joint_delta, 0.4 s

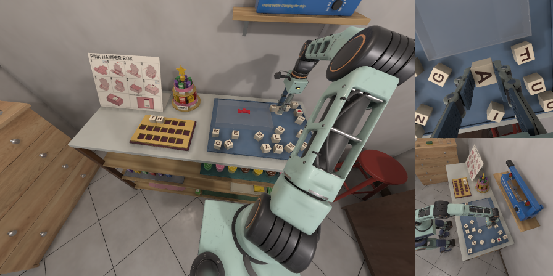R joints 26 45 16 69 -13 67 -101, 615 -180 922, 0 0 -100, 100 2 0, 33. Torso joints 304. Base. Camera -8 144 1431, 59 7 -81, 12 -99 0

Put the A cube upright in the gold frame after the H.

R428425511603507474602494 B500500500
